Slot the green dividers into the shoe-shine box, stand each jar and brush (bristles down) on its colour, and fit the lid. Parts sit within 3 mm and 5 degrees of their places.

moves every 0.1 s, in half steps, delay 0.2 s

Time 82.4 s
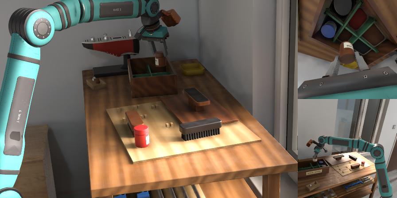C519 R503628766520594528418500558045

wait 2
R500498496
R501498493
hold
R500496496
hold
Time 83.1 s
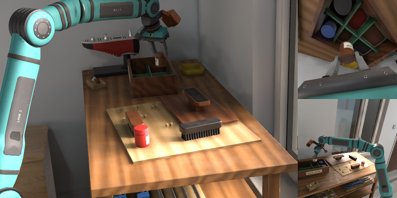C519 R503628765520594528418500558045

hold
R499516498
R499538498
R499560498
R499572498
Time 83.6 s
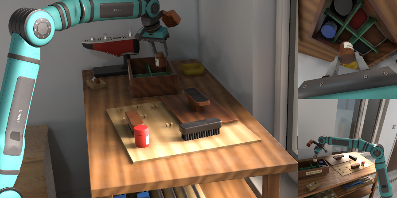C519 R503630765520594528418500558045

R499576498
R499574498
R498566496
R498552496
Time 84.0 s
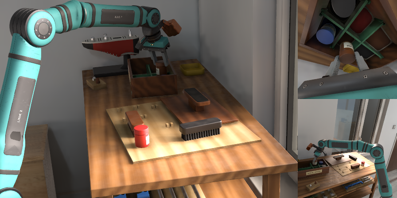C519 R503641765520594528418500558045

R498536496
R499524498
hold
hold
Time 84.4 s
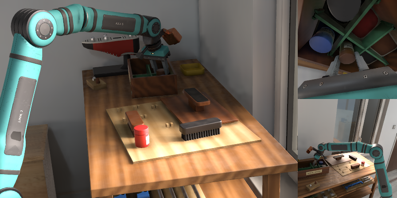C519 R503649765520594528418500558045

hold
R501500497502500499510
R501500497502500499505
hold
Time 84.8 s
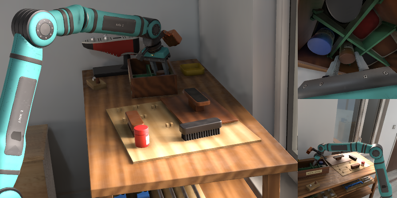C519 R503650765520594528418500558053

R499496498500500500500
hold
hold
hold
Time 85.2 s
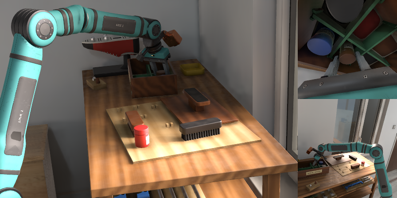C519 R503650765520594528418500558050

R499476498
R498452496
R498424492
R496408482500502500500
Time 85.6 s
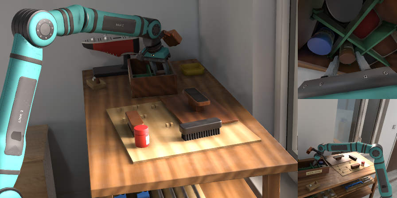C519 R503648765520594528418500558050

R493416450500506500500
R489430414500510500500
R485452378500516500500
R481468356498518501500
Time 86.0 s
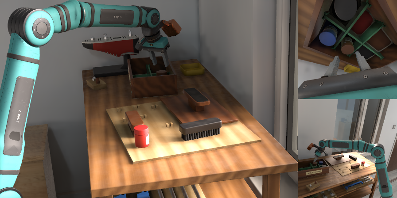C519 R502636760521594528420500560050

R481484347498520501500
R481492342498520501500
R479496343498520501500
R478496341498520501500
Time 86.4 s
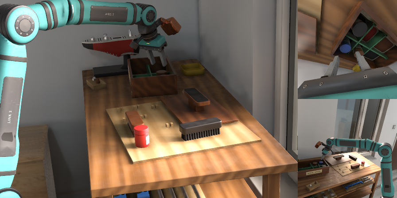C519 R499632738523594525426500567050

R478498341498520501500
R478498341498520501500
R478498341498520501500
R479498343496520502500
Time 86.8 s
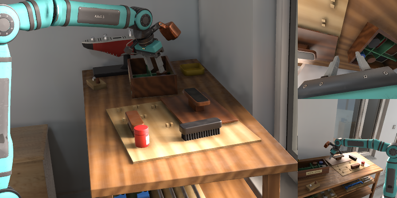C519 R496632715525594523433500574050

R479498343496518502500
R479498343496518502500
R478498341498520501500
R478498341498520501500
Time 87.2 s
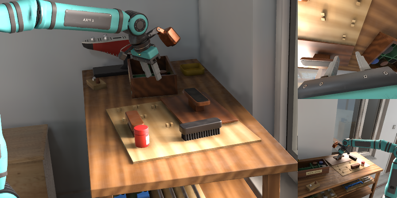C519 R493632691526595519441500581050

R478498341498520501500
R479498343498520501500
R479498343498520501500
R479498343498520501500
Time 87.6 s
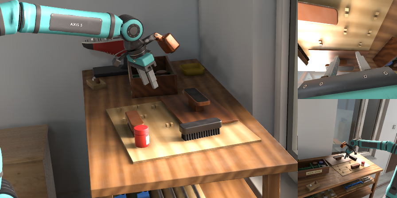C519 R489632668527595517450499586050

R479498343496520502500
R479496343496520502500
R478498341496520502500
R477500344498520501500
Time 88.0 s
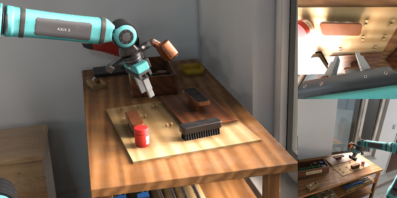C519 R486632644528595513459499591050

R477504349498518501500
R481510360498518501500
R485514387
R489518419498508501500
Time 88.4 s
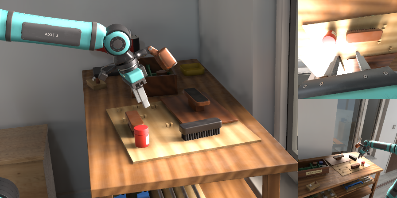C519 R482633621528595510468499595050

R493514450
R497508475
hold
hold
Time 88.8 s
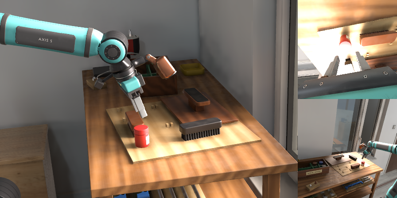C519 R481636611528595509471499596050

hold
hold
hold
R498498501
R496498502
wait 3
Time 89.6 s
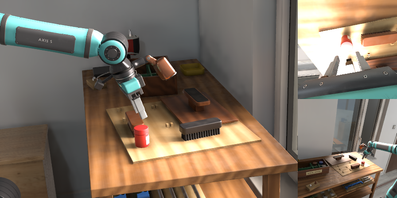C519 R481636611528596509471500596050

hold
R497522499500500500515
R496548500
R496568500
R496572500
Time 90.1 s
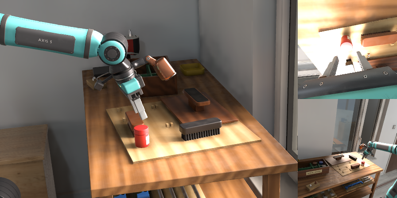C519 R481638611528596509471500596065

R496560500
R498544501
R498526501
R498512501
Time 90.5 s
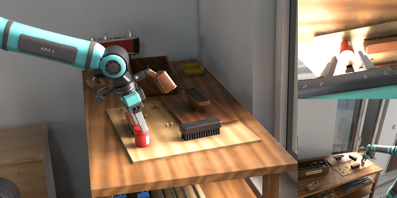C519 R480648611528596509471500596065

hold
hold
hold
R497498499500500500472
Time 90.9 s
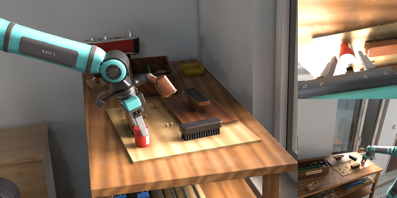C519 R480650611528596509471500596065

hold
hold
hold
hold
hold
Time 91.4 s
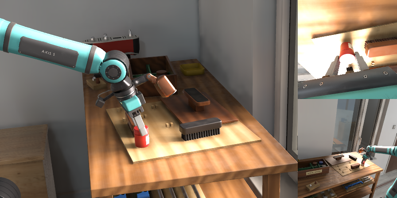C519 R480650611528596509471500596046

R499476498
R499450498
R500410500
R497382504
R495378522500498500500
R496390546500496500500
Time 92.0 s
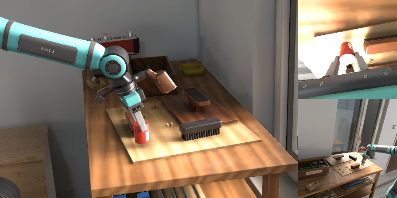C519 R481643611528596509471500596046

R497418586500492500500
R498444619500490500500
R497466644502488499500
R496482656502486499500
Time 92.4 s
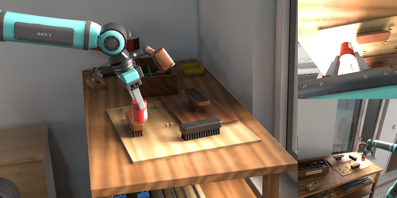C519 R481627619528596509469500595046

R496490660502486499500
R494496661502486499500
R494498661502486499500
R495498663502486499500
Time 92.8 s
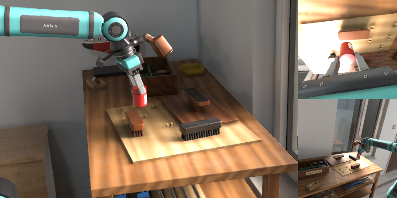C519 R481624641527596510463501593046

R495498663502486499500
R495498663503486501500
R495498663503488501500
R494498661503488501500
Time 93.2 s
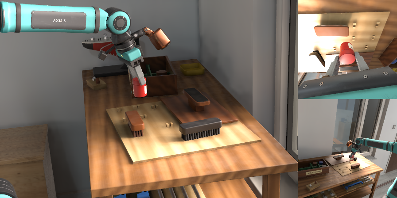C519 R481624665527596512457501590046

R497498662502488499500
R496500660502486499500
R497498662502486499500
R497500662500486500500
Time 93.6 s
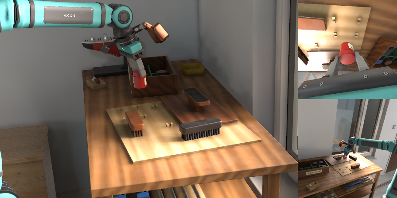C519 R481624690526596514451501587046

R495498663501486502500
R494500661501486502500
R494498661503486501500
R496498660502486499500
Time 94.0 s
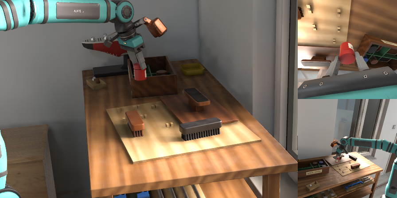C519 R481624714525596515445501583046

R496500660502486499500
R498502659502488499500
R497506653502488499500
R496510642502488499500
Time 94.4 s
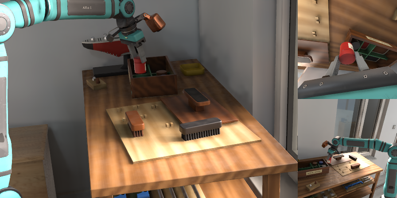C519 R481624738524596517439501579046

R495516614
R497518581
R499514547
hold
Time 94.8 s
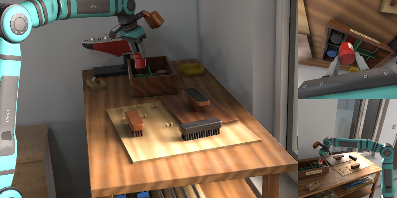C519 R481626759523596519435501576046

hold
hold
hold
hold
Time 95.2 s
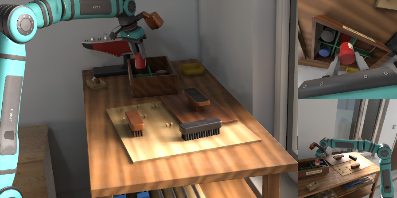C519 R481628764523595519434500575046

hold
R500496496
R502496495
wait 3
R498518496
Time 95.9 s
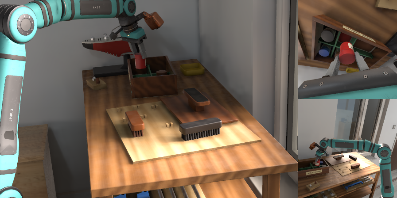C519 R481628763523595519434500575046

R498540496
R499562498
R499572498
R499576498
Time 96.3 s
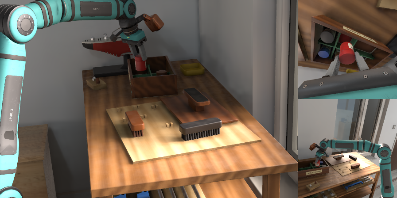C519 R481633763523595519434500575046

R499574498
R501564497
R500552496
R500536496
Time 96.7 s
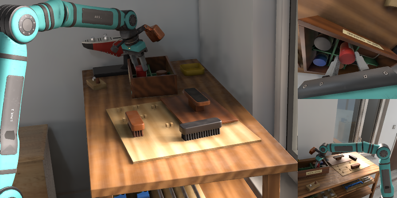C519 R481644764523595519434500575046

R498524496
hold
hold
hold
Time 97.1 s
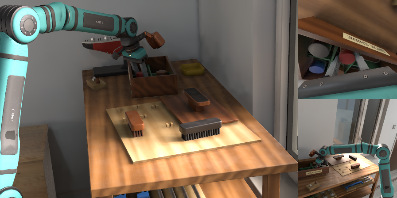C519 R481650763523595519434500575046

R499500498500498500510
R499500498500498500504
hold
hold
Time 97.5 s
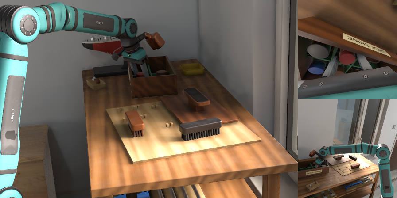C519 R481650763523595520434500575056

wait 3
R501474497
R500452496
R498424492
R497412481500498500500
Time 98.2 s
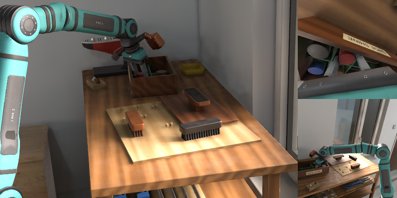C519 R481649763523595520434500575050

R498418450500490500500
R497436412500480500500
R496458377500470500500
R494474356500464500500
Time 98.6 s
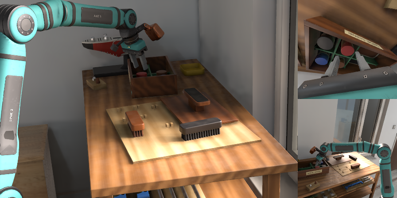C519 R481637760522595520432501573050

R492484348500460500500
R493492343500460500500
R492496342500460500500
R492498342500460500500
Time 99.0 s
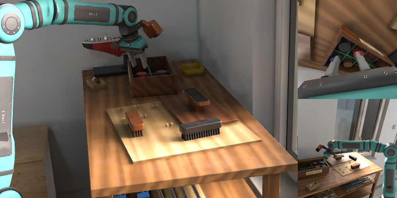C519 R480633739518595524420501560050

R492498342500460500500
R492498342500460500500
R492498342500460500500
R492498342500460500500
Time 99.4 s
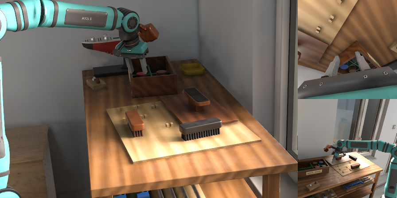C519 R478633716513595528409500541050

R490498342498460501500
R490498342498460501500
R490498342498460501500
R492498342498460501500
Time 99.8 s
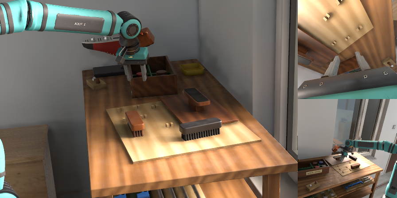C519 R477633692507595530402500521050

R492500342500460500500
R493504343500460500500
R491508349500462500500
R491516359498466501500
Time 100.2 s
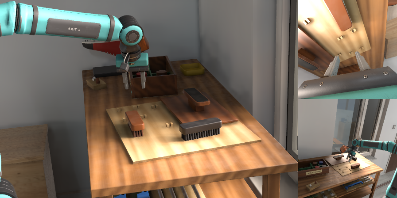C519 R475633668500595531400500500050

R492524388497474499500
R494526420497482499500
R496522455
hold
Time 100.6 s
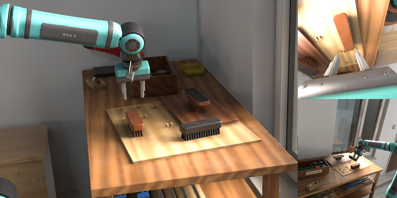C519 R474636648495595532401501483050

R498504492
R498500496498500501500
hold
hold
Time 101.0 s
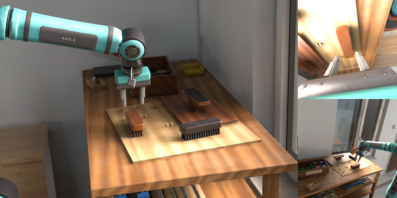C519 R474638644494595531402501480050

hold
hold
R498498501
R496498502
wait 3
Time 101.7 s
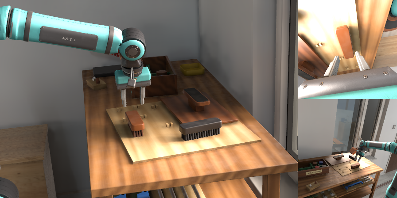C519 R474638644494595530402500480050

hold
R498518501500500500512
R498538501
R498560501
R497570499
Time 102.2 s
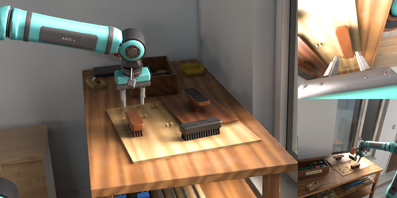C519 R474640644494595530402500480062

R497568499
R497560499
R497546499
R497532499
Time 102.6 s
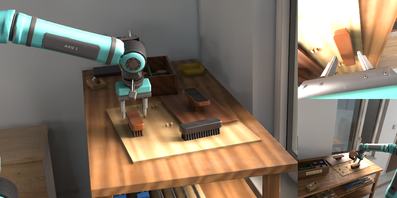C519 R474651644494595530402500480062

R497518499
hold
hold
hold
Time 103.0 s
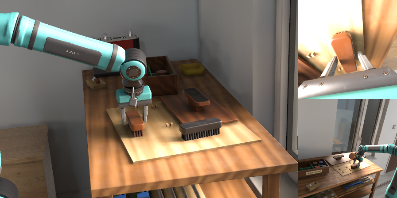C519 R474655644494595530402500480062

hold
R498498501500500500474
hold
hold
hold
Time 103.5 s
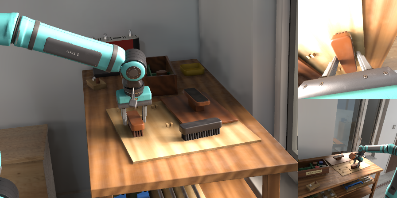C519 R474655644494595530402500480044

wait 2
R497476499
R497450499
R497412499
R499384503
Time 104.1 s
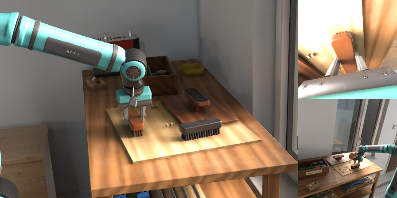C519 R474653644494595530402500480044

R499380521
R500390545500502500500
R500418582
R500442614
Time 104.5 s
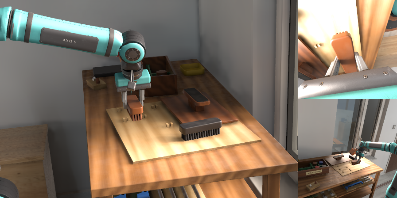C519 R474637647494595530402500481044

R499464639502504499500
R499480652
R499488657502504499500
R499494658502504499500
